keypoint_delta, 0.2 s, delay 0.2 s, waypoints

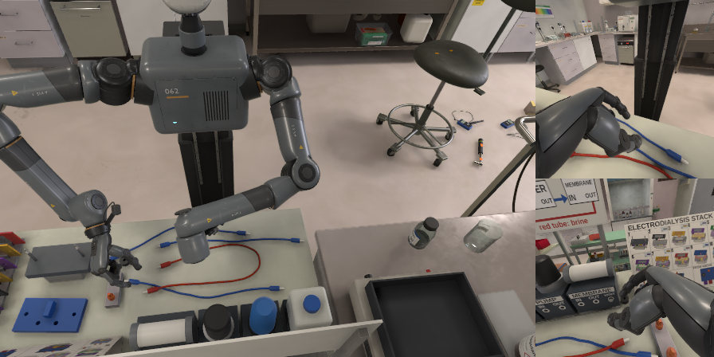R -327 936 389, 65 73 -19, -28 1 -96, 19, tips 26 20 124, 26 72 125, 6 40 65, -13 38 59. L -134 963 567, 38 85 37, 73 -2 -69, 19, tips 26 -20 124, 26 -72 125, 6 -40 65, -13 -38 59. Base. Camera 1937, 5 78 62, 100 -6 0

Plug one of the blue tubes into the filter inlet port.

R500501501499498494502498503t500500500i500500500m500500500r500500500 L497547546525492457554492467t499501500i500500500m500501501r500500501 B500500500
